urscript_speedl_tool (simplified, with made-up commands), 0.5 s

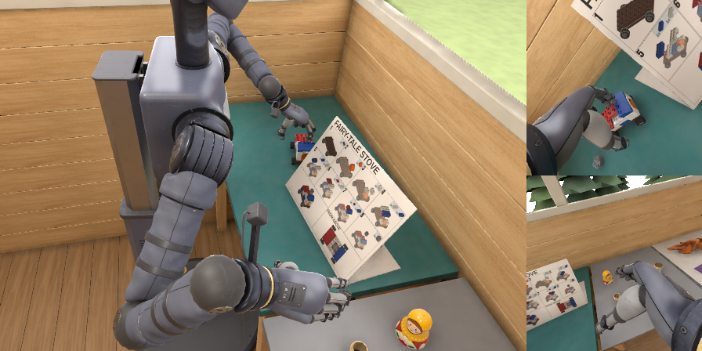R 112 580 392, 24 71 66, 94 0 -35, 96, tips 15 -12 123, 21 106 124, 4 106 125, -13 107 122, -28 104 102. L 158 827 1133, 0 100 9, -100 0 0, 73, tips 15 -3 124, 23 -91 126, 6 -90 125, -10 -40 66, -22 -39 59. Base. Camera 1723, 3 67 74, 100 -5 0

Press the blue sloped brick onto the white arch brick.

right: speedl(in_tool([0.000, 0.000, 0.000, 0.00, 0.00, 0.00]), a=5)
right: rq_move(0)
right: set_thumb([0.000, 0.000, 0.000])
right: set_index([0.000, 0.000, 0.000])
right: set_middle([0.000, 0.000, 0.000])
right: set_ring([0.000, 0.000, 0.000])
right: set_little([0.000, 0.000, 0.000])
left: speedl(in_tool([0.000, 0.001, 0.031, 0.00, 0.00, 0.00]), a=5)
left: rq_move(62)
left: set_thumb([0.000, 0.000, 0.000])
left: set_index([0.000, 0.000, 0.000])
left: set_middle([0.000, 0.000, 0.000])
left: set_ring([0.000, 0.000, 0.000])
left: set_little([0.000, 0.000, 0.000])
set_base([0.000, 0.000, 0.000])
